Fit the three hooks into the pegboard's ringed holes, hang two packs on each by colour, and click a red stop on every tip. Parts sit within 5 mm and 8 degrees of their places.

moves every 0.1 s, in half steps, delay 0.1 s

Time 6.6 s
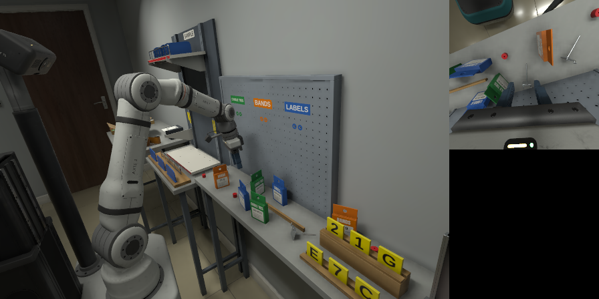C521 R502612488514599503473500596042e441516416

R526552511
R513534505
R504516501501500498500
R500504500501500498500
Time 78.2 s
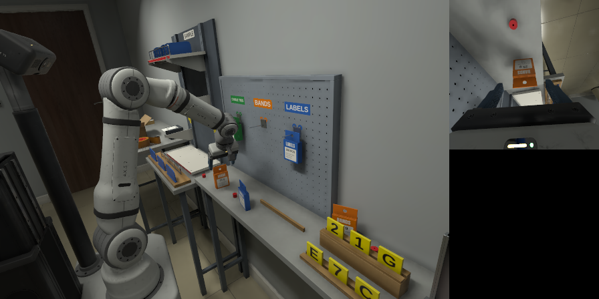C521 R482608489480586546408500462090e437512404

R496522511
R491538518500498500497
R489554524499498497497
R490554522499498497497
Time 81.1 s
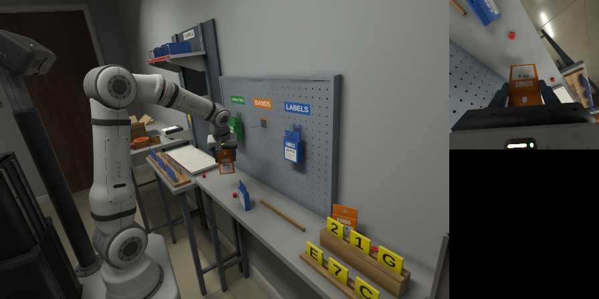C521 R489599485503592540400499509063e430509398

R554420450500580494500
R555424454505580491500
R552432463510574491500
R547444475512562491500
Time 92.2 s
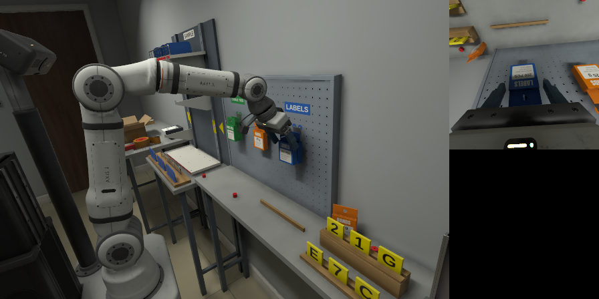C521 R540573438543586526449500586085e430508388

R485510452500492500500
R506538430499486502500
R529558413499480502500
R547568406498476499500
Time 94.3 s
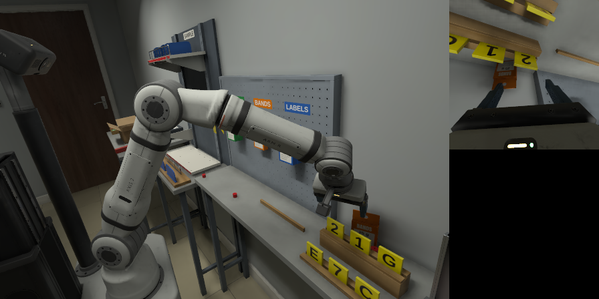C521 R569606392529587540419500559090e467521377

R551498455501502498500
R547512464
R527516484
R512512496
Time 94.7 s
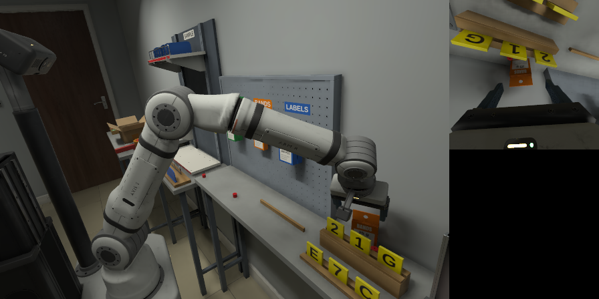C521 R578607385530586541420500559090e474526374

hold
hold
hold
hold
R502508505500500500497
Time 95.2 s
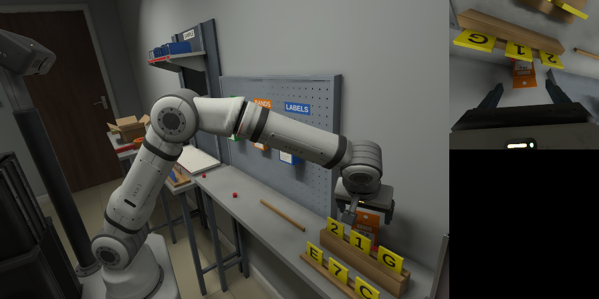C521 R579608385530586540420500560090e474527374

R507522511
R513540517499498502500
R516550521499498502497
R516546521500498500500
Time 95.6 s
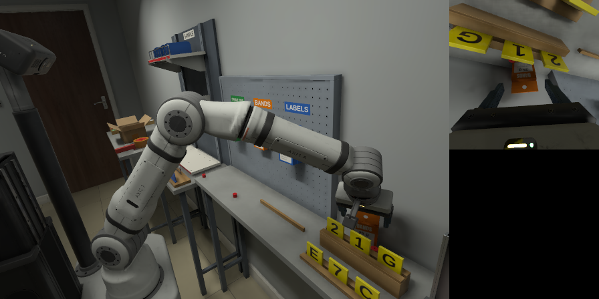C521 R581614388529587540419500559084e477528374

R511536517500498500497
R507524509
R506518506500500500497
R504510506
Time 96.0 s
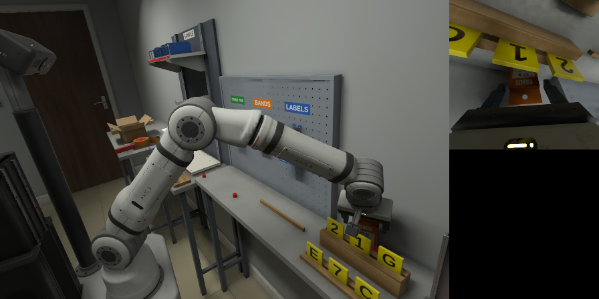C521 R583621391529587541419500558078e482532375

R502506505500500500497
hold
R500502500500500500497
hold
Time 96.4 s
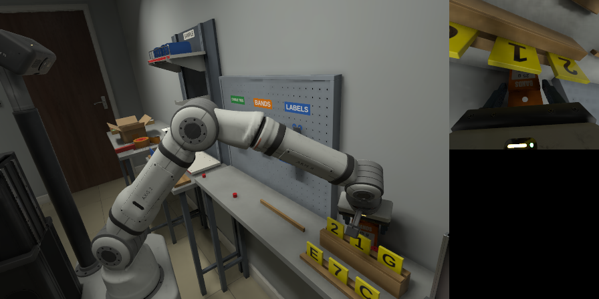C521 R583622391529587541419500558072e483533376

R498500499500500500497
hold
R500498500500500500497
hold
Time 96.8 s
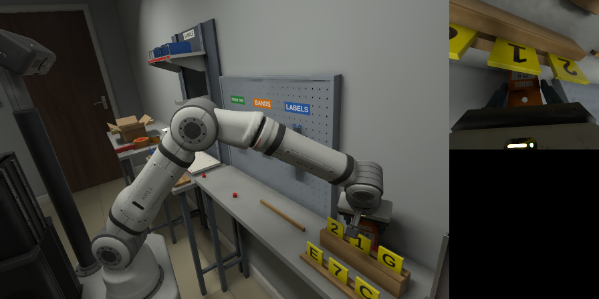C521 R583622391529587541419500558066e482533376

R500500500500500500497
hold
R500500500500500500497
hold
R500498500
R500486500
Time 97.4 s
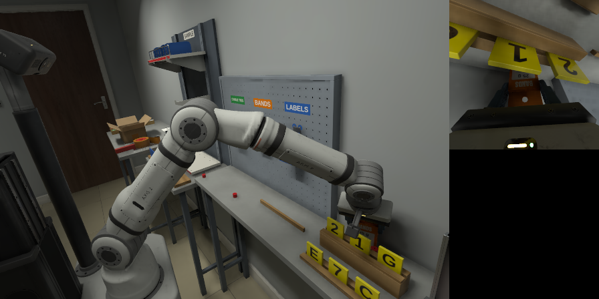C521 R583622391529587541419500558063e483533376

R495468502
R478440513501502498500
R458420527501506496500
R434414542502508494500
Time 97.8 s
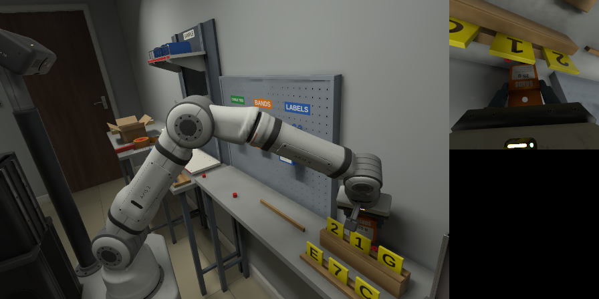C521 R580614393530586541419500559063e475527377

R417420553502510494500
R407428564502512494500
R402438571503512497500
R401448575503512499500
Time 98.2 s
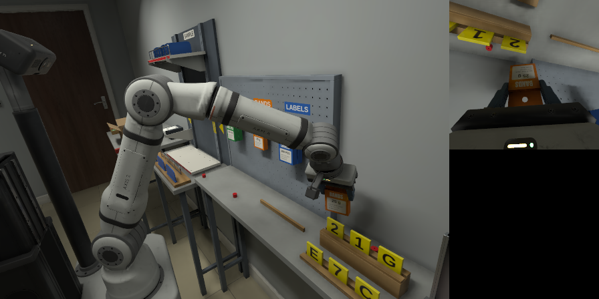C521 R565599403536585539424503565063e458516382

R402454577503512499500
R404458582503512499500
R407460587502514501500
R409464593499514502500
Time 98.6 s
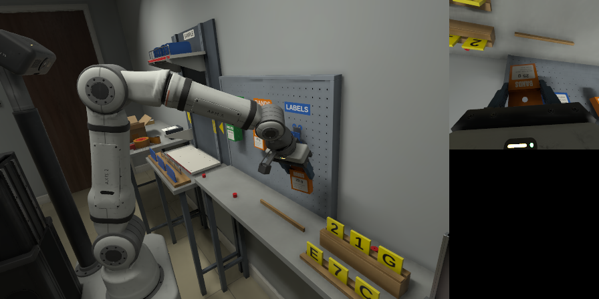C521 R542588421542583537431502572063e429508385

R412468596499514502500
R417470600501514503500
R424470604501514504500
R431468609500514506500
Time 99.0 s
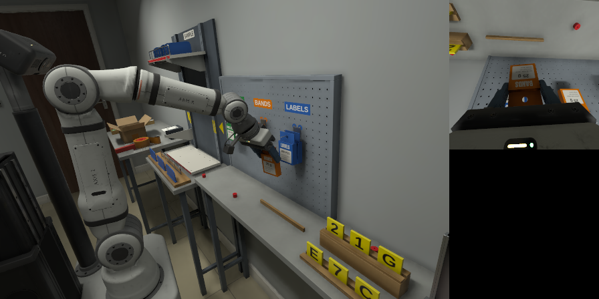C521 R525582439544583533438502579063e418507384

R439468610500512506500
R452470602500512506500
R467474590498510506500
R489484566499506504500
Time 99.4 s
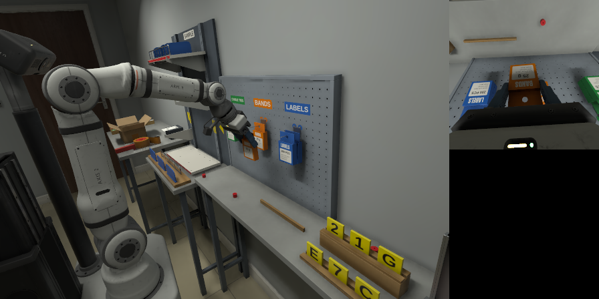C521 R512575461544585528446500584063e418507385

R503490539
R505494517
hold
hold
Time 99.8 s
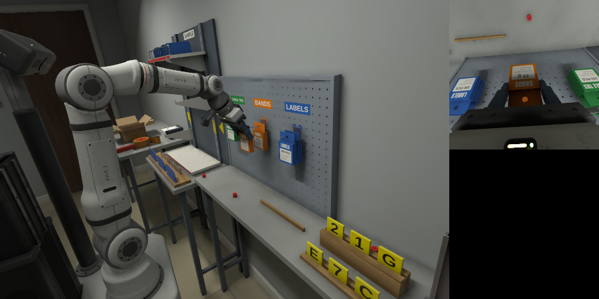C521 R510573471544586526449500586063e422508389

hold
R513502505501502503500
R526504511
R536504519
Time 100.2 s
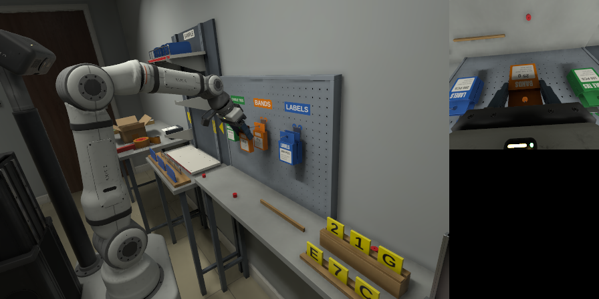C521 R512573472543586526449499586063e424508391

R536504519
R530504517
R523504513
R514504509
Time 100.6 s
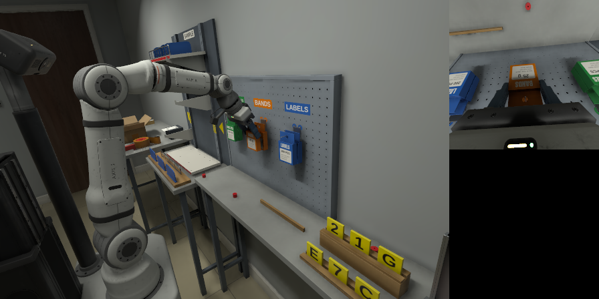C521 R518574475543586526449499586063e428509395

R509502505501500498500
hold
hold
R500500500
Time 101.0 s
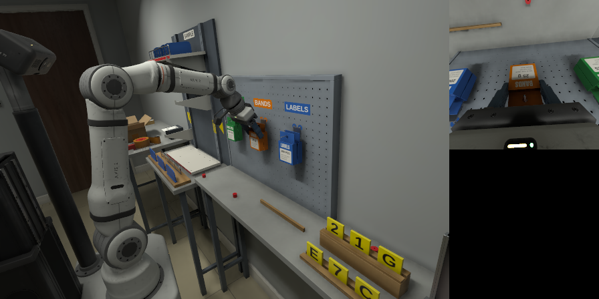C521 R520574477543586526449499586063e430509397

hold
R500500500500500500513
hold
hold
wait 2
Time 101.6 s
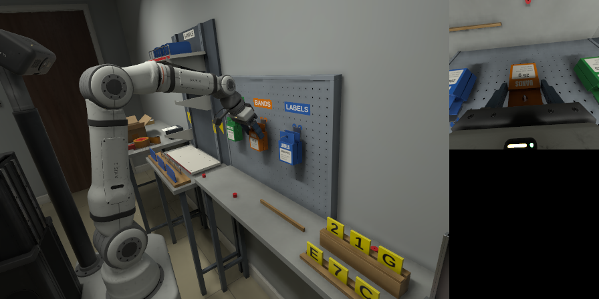C521 R520575477543586526449499586075e430509397

hold
R498498499
R489492494
R479486488500500500497
R468480482
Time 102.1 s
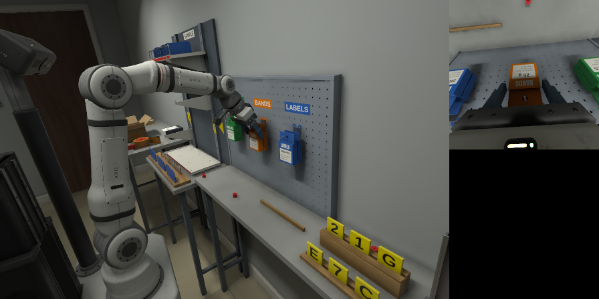C521 R519574476543586526449499586076e428509395

R461486479501502498500
R451512482503508491497
R440542489506512483500
R432572493507516481497
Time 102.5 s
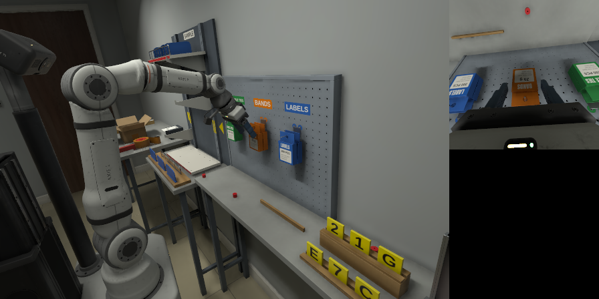C521 R512573472547584526451500587070e422508390

R433590491506518483500
R439604493504516489497
R445608493503516491500
R455612490503516492497
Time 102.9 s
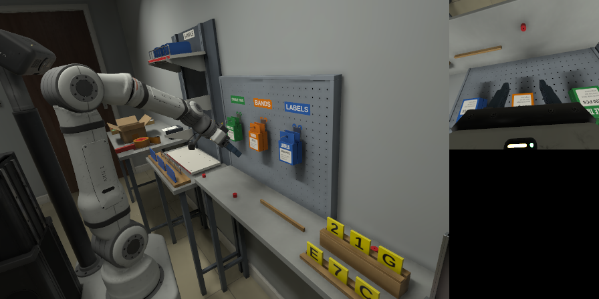C521 R497593471560576523463501593064e418507387

R463614491505514493500
R479604494504510495497
R492588499501508496500
R502560501501504498497
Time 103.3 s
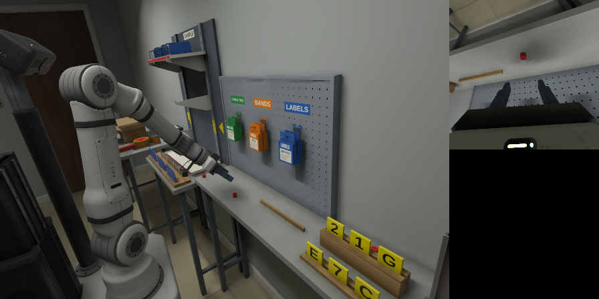C521 R490614469565573520471500596058e422508396

R506538500503502499500
R505516498502502501497
R502504501500500500500
R499498502500500500497
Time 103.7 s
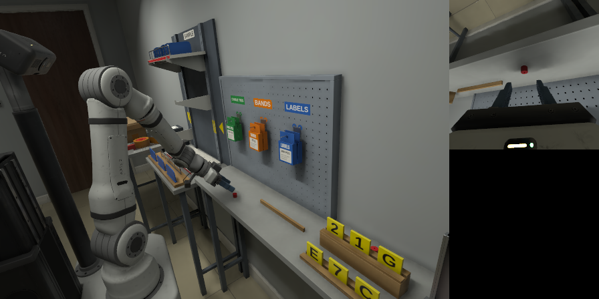C521 R491624469567572519473500596052e426510404

hold
R500500500500500500497
hold
R500500500500500500497
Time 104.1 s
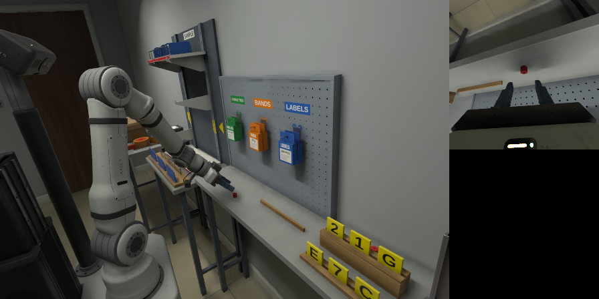C521 R491623470567572519473500596046e426510404

R500502500500500500482
R504512501
R508524503
R511534504
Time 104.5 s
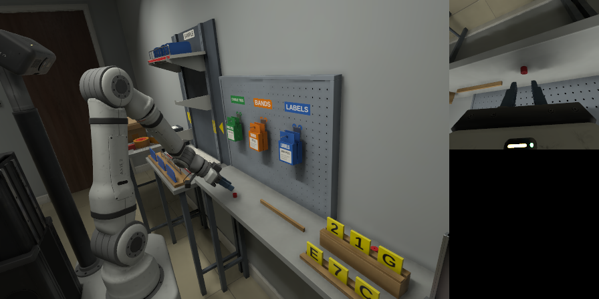C521 R491625470567572519473500596028e428511407

R513540505
R511534504
R508524503
R504514501
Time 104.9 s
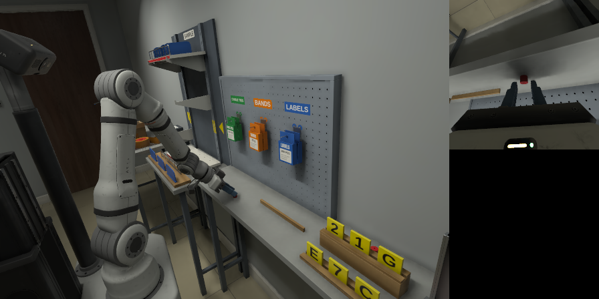C521 R494632471567572519473500596028e431513413

R502508501500500500472
R502504501
hold
hold
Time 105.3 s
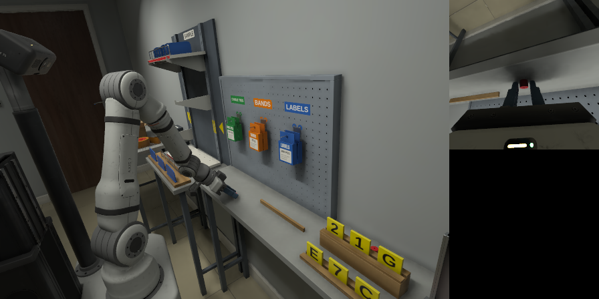C521 R494634471567572519473500596020e432514415

hold
hold
R500498500
R499492502
R497484503497498501500
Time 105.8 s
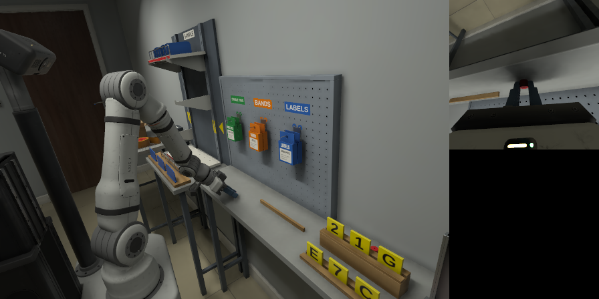C521 R494634471567572519473500596017e432514415

R494482506488494504500
R491484512480490508500
R487486519473486511500
R481486523467482516500
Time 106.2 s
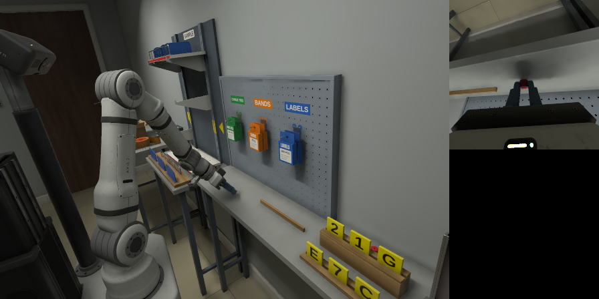C521 R493631473563576514468509594017e431513413

R478488526463478519500
R475490527460474522500
R470494530457468525500
R465498532454462528500
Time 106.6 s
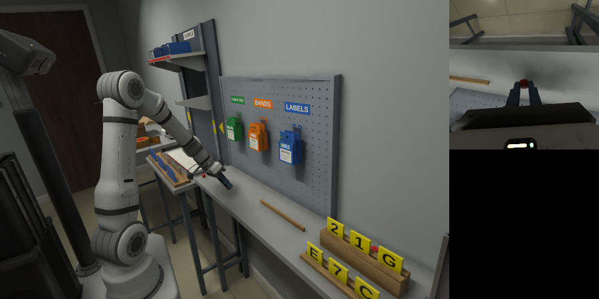C521 R487628479549587499447530579017e431514417

R462502533449454535500
R462504533447448540500
R464508534449446545500
R466512535453448549500
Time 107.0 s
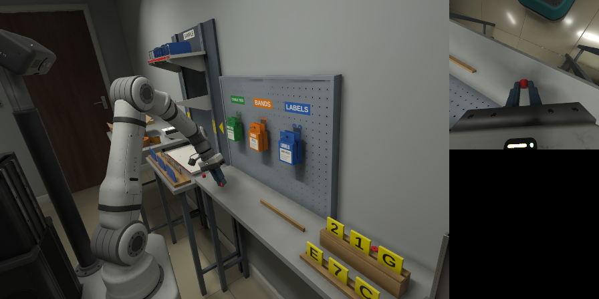C521 R480628485531593481419536547017e433518425

R471514534458452551500
R475514529463456548500
R482512521473466539500
R488512515481478529500
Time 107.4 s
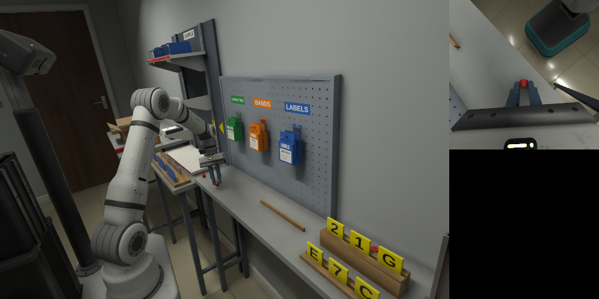C521 R474631492508591460401513508017e439528440

R494510511489486519500
R498512506493492512500
R499510502
R500510500500500500510
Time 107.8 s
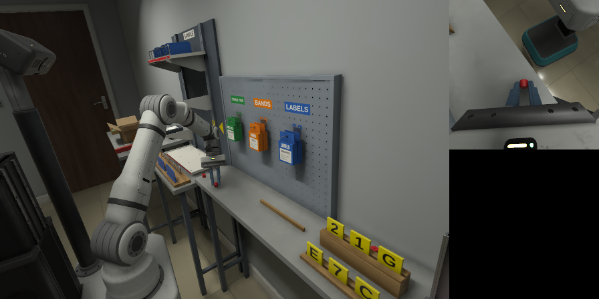C521 R473634494500588453400500499017e442535447

hold
R498502499500500500500
hold
R500500500502500501500
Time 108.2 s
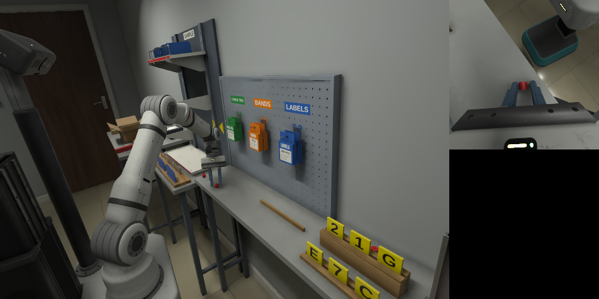C521 R473635494501588453400500499027e443535447

R500498500509500499500
R500496500520500499500
R499492502539500499500
R501490503555500501500
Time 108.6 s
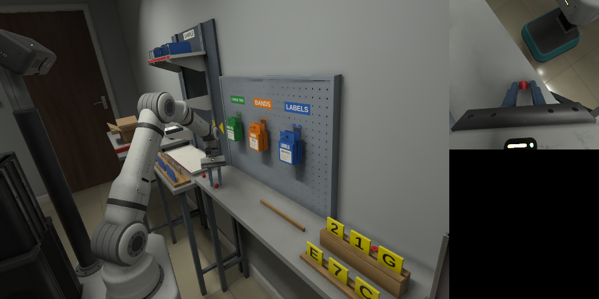C521 R473635494501593462400500499027e442533445

R501492503570500502500
R498496506577500500500
R498498506574500501500
R501498504566500500500
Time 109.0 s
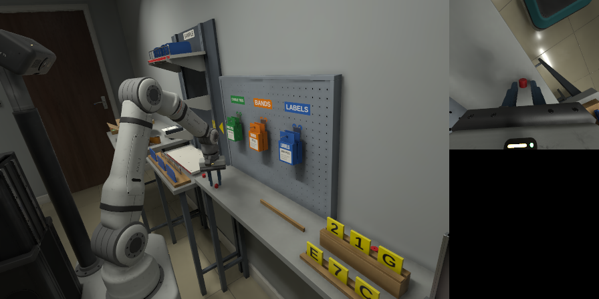C521 R472633495499599511400500498027e439520426

R503500503551502499500
R503502503539502499500
R501502503526500499500
R502502501515500499500
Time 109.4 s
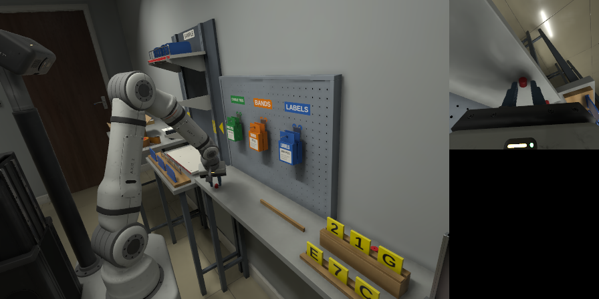C521 R473634495499590544400500499027e437515415

R500502500509500499500
R499506502
R499508502502500501500
R499508502
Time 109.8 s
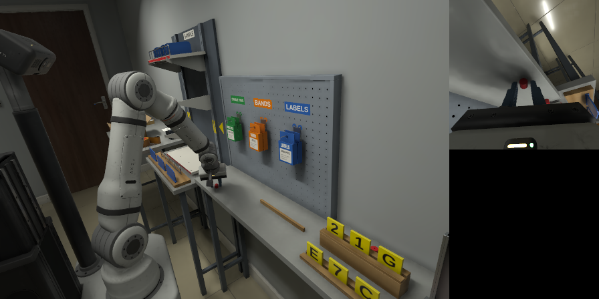C521 R473635495500587549400500499027e438515414

R500506500
hold
hold
R500500500500500500473
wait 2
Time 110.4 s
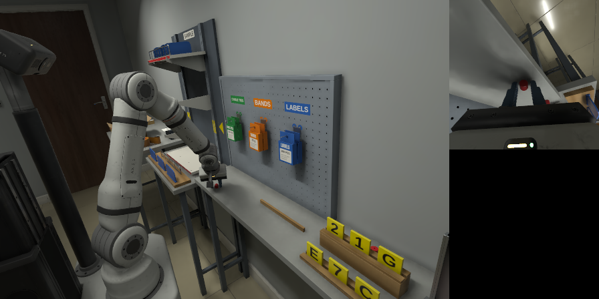C521 R473635495499587550400500499027e438515415

hold
hold
hold
R498498499
R498488499
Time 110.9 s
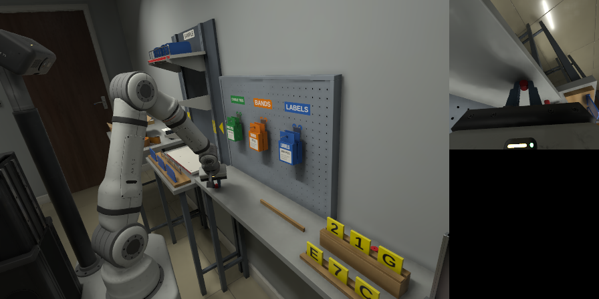C521 R473635495500587550400500499017e438515415

R500472500
R503446503499504502500
R506422506497510503500
R510400508494518506500
